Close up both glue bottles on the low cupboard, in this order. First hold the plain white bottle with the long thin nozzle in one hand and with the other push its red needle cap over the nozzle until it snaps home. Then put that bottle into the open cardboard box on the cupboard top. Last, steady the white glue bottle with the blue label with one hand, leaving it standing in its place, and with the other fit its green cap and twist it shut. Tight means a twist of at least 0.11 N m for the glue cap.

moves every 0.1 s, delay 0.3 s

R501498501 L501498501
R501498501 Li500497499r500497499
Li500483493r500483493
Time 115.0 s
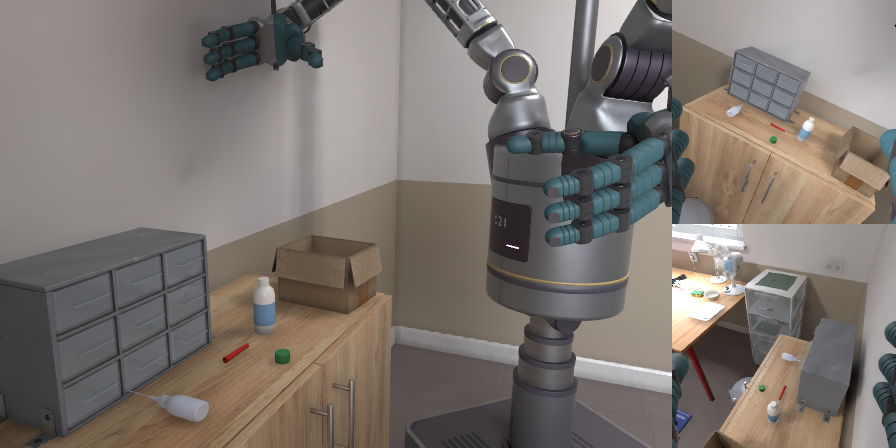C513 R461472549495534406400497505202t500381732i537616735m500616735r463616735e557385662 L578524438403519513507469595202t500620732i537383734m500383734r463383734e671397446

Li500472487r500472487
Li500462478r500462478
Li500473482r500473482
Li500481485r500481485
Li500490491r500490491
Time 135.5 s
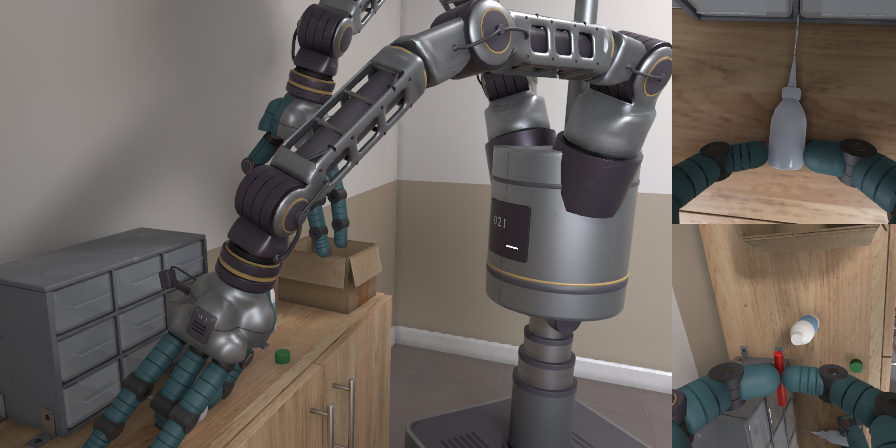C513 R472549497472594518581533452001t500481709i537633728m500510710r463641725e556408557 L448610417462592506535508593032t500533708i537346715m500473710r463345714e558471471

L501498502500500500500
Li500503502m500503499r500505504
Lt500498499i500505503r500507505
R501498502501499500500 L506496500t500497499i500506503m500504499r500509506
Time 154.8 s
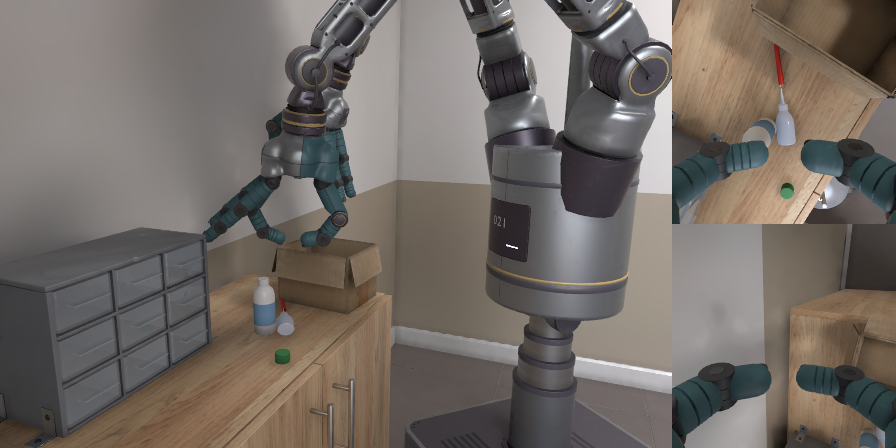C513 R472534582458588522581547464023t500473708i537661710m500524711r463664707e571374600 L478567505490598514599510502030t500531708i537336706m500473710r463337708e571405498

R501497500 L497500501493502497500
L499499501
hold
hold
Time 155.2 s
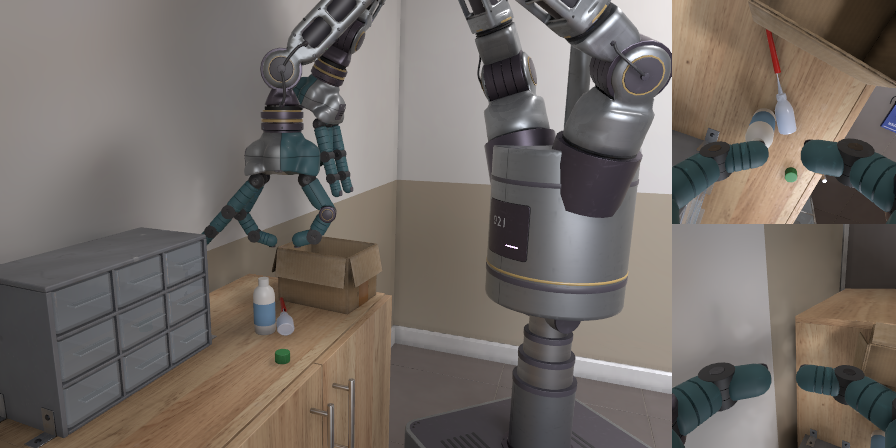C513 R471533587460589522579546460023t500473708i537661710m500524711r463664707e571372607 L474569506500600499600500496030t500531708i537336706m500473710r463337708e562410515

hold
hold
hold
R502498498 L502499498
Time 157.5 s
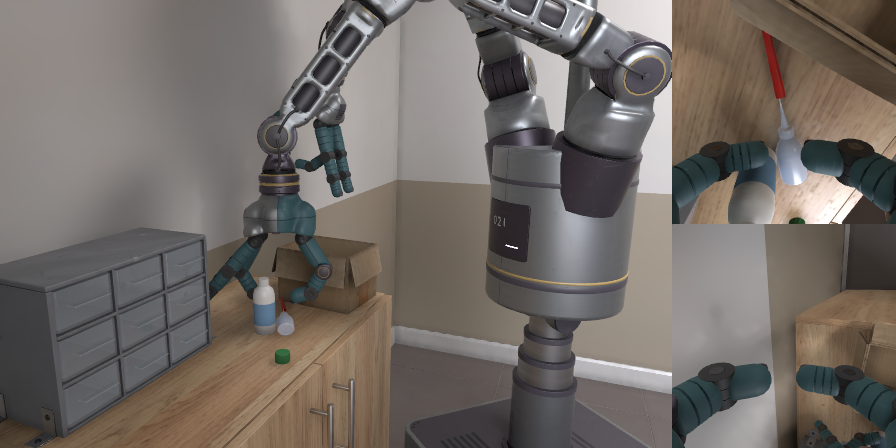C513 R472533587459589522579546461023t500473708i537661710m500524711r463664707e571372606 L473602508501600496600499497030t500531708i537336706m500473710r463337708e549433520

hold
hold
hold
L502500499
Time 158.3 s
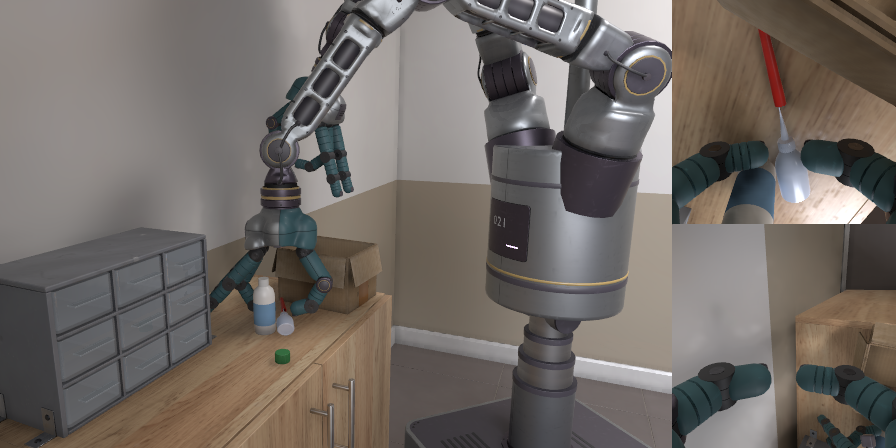C513 R472533587459589523579546461023t500473708i537661710m500524711r463664707e571372606 L473607507500600496600500497030t500531708i537336706m500473710r463337708e548436520

L501504500
L501504499
L501504500
L501504500
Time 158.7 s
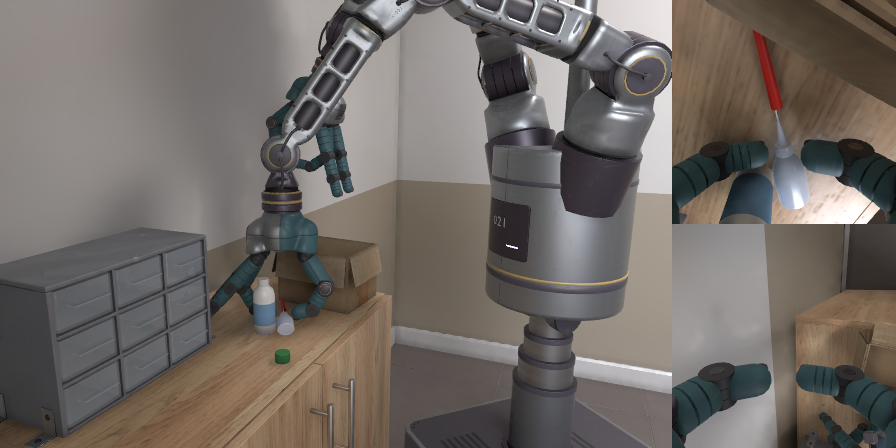C513 R472533587459589523579546461023t500473708i537661710m500524711r463664707e571372606 L473609507500600496600500496030t500531708i537336706m500473710r463337708e547437520

L501503500
L501498500
Lm500499501
hold
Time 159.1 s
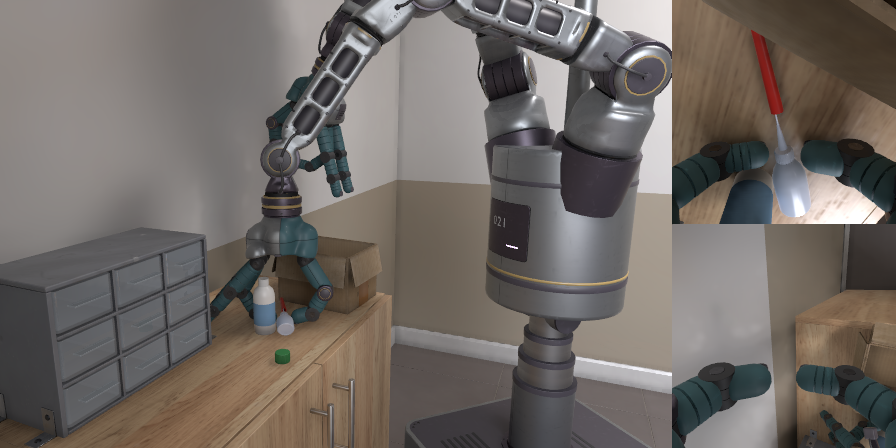C513 R472533587459589523579546461023t500473708i537661710m500524711r463664707e571372606 L473611507500600496600500496029t500531707i537336706m500473710r463337708e547439520

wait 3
Lt500497500m500503500
Lt500495500m500505500
hold
Lt500496500m500505500
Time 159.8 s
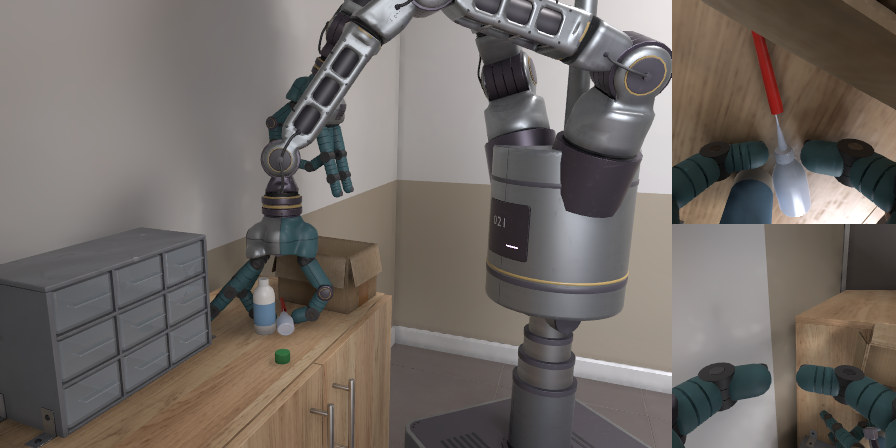C513 R472533587459589523579546461023t500473708i537661710m500524711r463664707e571372606 L473611507500600496600500496030t500531708i537336706m500473710r463337708e547439520

Lt500497500m500504500
Lt500497500m500504500
Lt500497500m500505500
Lt500501500m500501500
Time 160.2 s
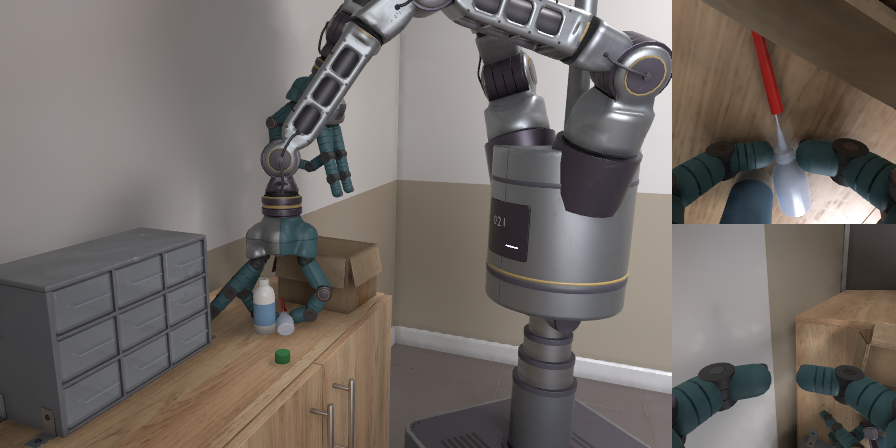C513 R472533587459589523579546461023t500473708i537661710m500524711r463664707e571372606 L473611507500600496600500497019t500526708i537336706m500478710r463337708e547439520

Lt500500499i500503503m500502499r500501500
Lt500499499i500509508m500503498r500507506
Lt500498499i500510508r500510508
Lt500497499i500511509m500504498r500509507
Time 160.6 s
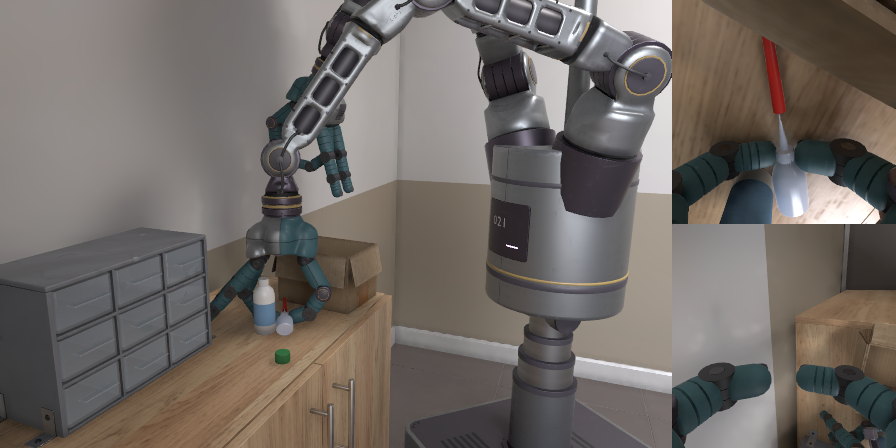C513 R472533587459589523579546461023t500473708i537661710m500524711r463664707e571372606 L473611507500600496600500497016t500525708i537336706m500481711r463337708e547439520

Li500510508r500508506
Lt500497499i500510508r500505504
Lt500497499i500510507
Li500507505r500503502
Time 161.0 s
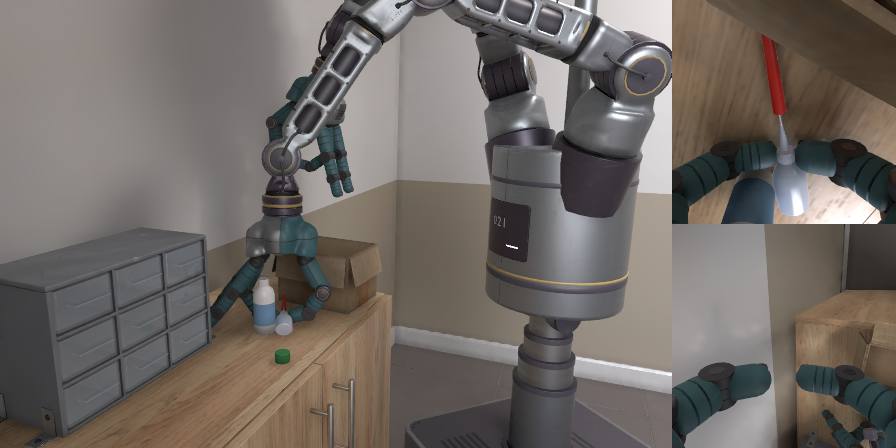C513 R472533587459589523579546461023t500473708i537661710m500524711r463664707e571372606 L473611507498600496600502496014t500525708i537345715m500482710r463350718e547438520

hold
Li500508505m500504499
L504501500500498497500
L504500500500496497500
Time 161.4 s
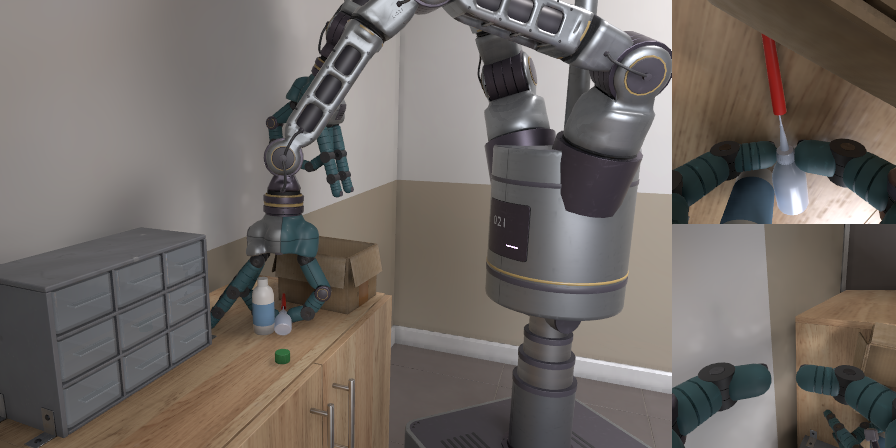C513 R472533587459589523579546461023t500473708i537661710m500524711r463664707e571372606 L472610507497600496600503497014t500524708i537350718m500482710r463353721e547438519

L504500500500493497500i500510506
L503498500500491497500i500510506
L503496501500490497500i500510506
L503494501501490496500i500510506
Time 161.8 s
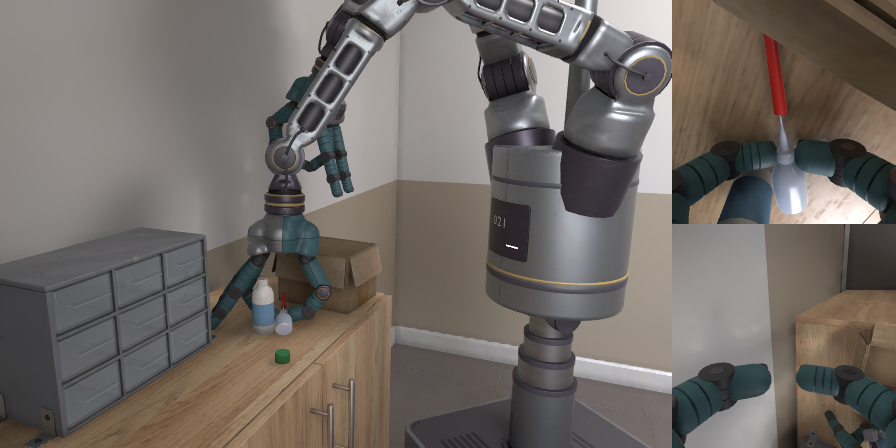C513 R472533587459589523579546461023t500473708i537661710m500524711r463664707e571372606 L473610508496600496600504500014t500524708i537354721m500482710r463356723e548437520

L502490501501492497500
L501487500501494498500
L502484501t500496498i500505502m500504498
L501481500502499499500
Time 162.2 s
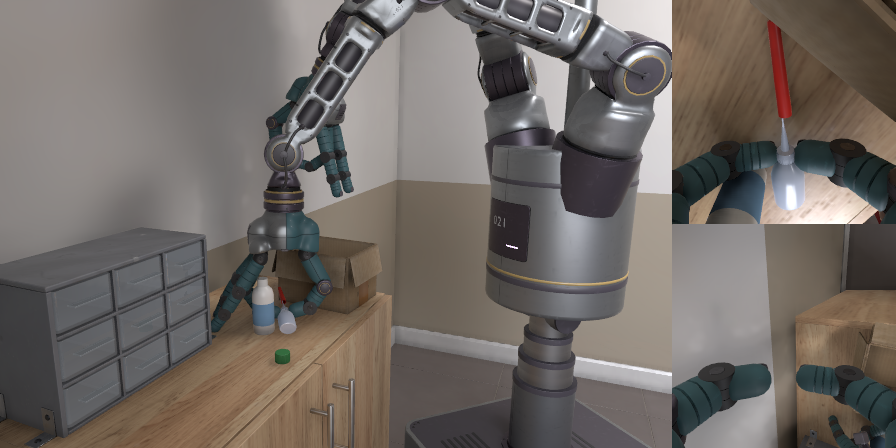C513 R472533587459589523579546461023t500473708i537661710m500524711r463664707e571372606 L473608508498600497599502514014t500524708i537362726m500482710r463359725e548436521

L501479500503500500500i500503501
L502478499505501500500
L501479500508501501500
L501480499510501501500
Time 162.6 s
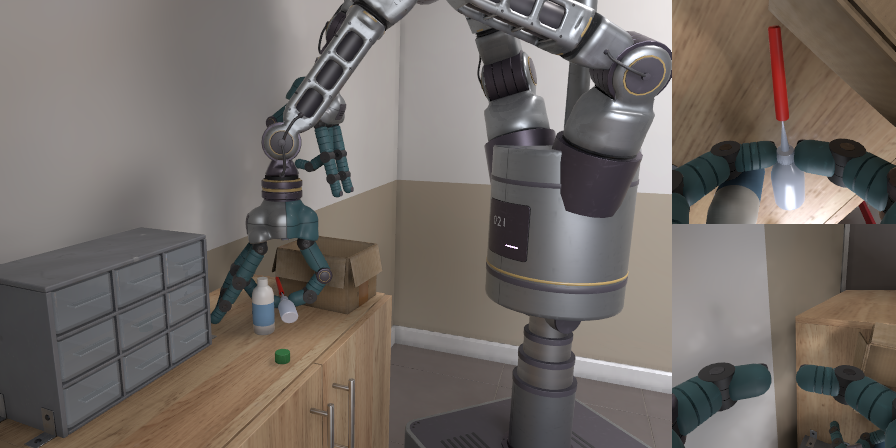C513 R472533587459589523579546461023t500473708i537661710m500524711r463664707e571372606 L473602508499600499598501518013t500524708i537369729m500482710r463359725e549432520

L502479498513501501500
L502476498516501502500
L502476496517501503500
L502477495517501502500
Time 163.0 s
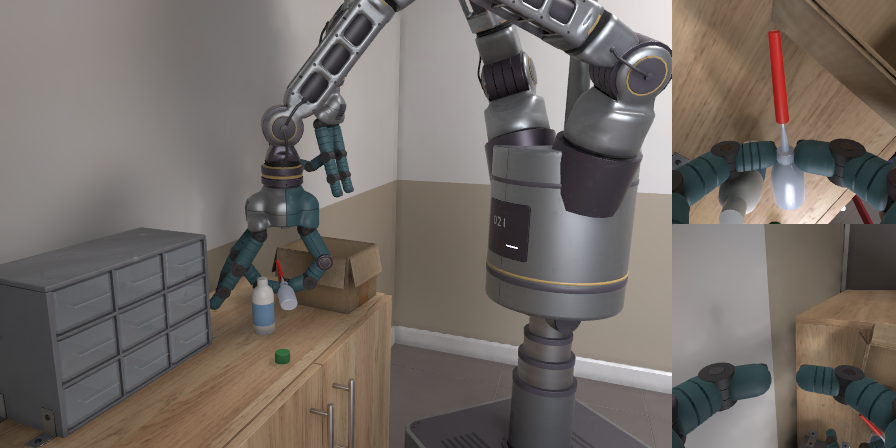C513 R472533587459589523579546461023t500473708i537661710m500524711r463664707e571372606 L473593509498599510599501516013t500524708i537369729m500482710r463359725e553427511

L502478493517501502500
L502479493517500502500
L502481492515500502500
L502485493513500502500
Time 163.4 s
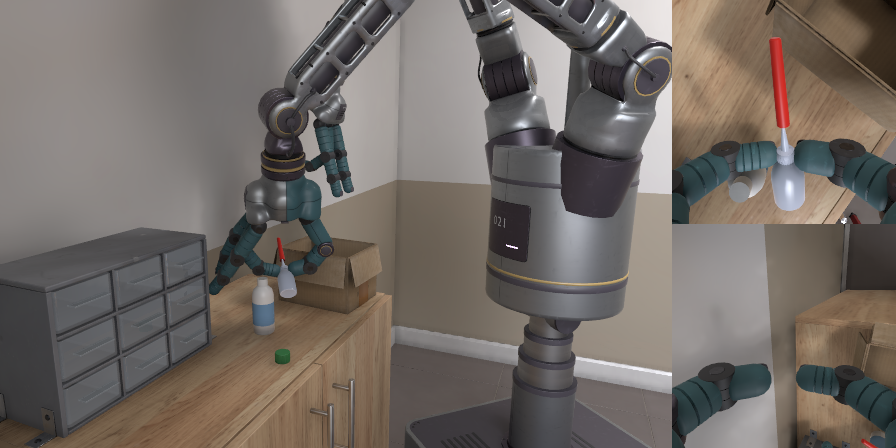C513 R472533587459589523579546461023t500473708i537661710m500524711r463664707e571372606 L473584508495595532599501514013t500524708i537369729m500482710r463359725e561426491

L501489496510500501500
L501493498507499501500
L501496500
hold
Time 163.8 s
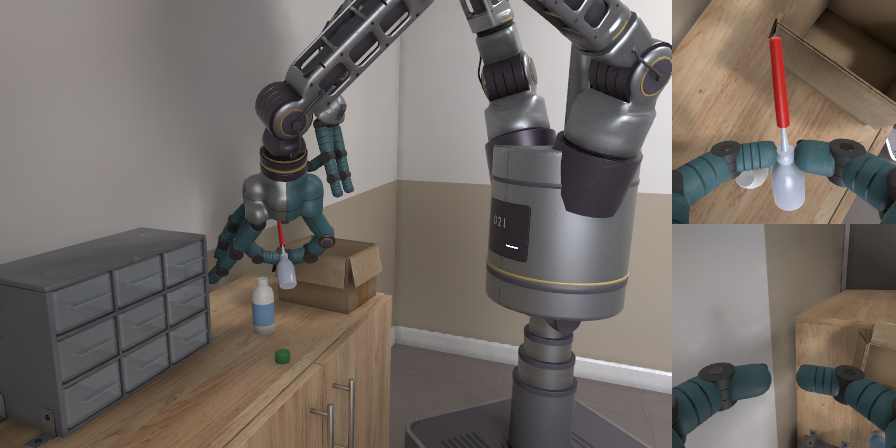C513 R472533586459589523579546461023t500473708i537661710m500524711r463664707e571372606 L474577505492587549599501514013t500524708i537369729m500482710r463359725e567430475

hold
L501498501
hold
hold
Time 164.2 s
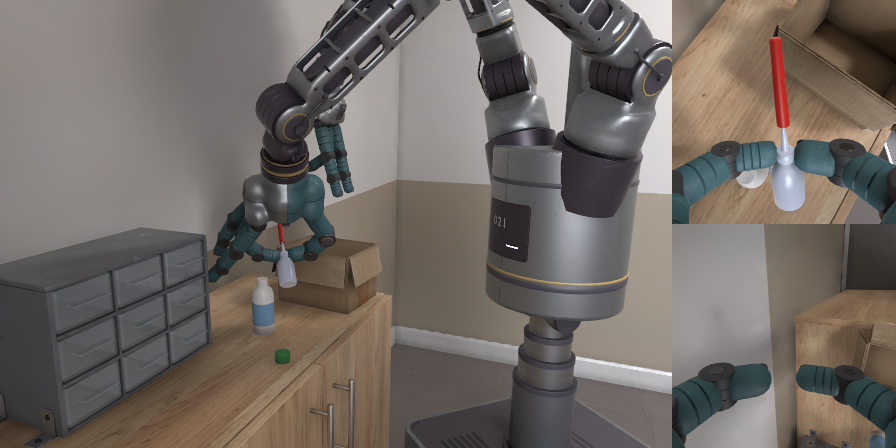C513 R472533586459589523579546461023t500473708i537661710m500524711r463664707e571372606 L474576505492585553599501514013t500524708i537369729m500482710r463359725e569432471

L501498502
L501499503
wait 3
L508497500501496500500
L517497500503492500500
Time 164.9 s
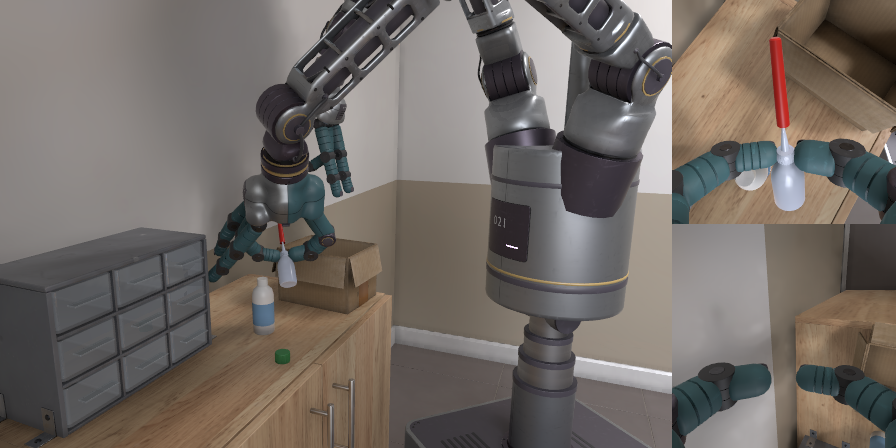C513 R472533586459589523579546461023t500473708i537661710m500524711r463664707e571372606 L474576506492585553599501514013t500524708i537369729m500482710r463359725e569432471

L525496499504489501500
L528496498505487502500
L527496496505486502500
L522497492505486501500
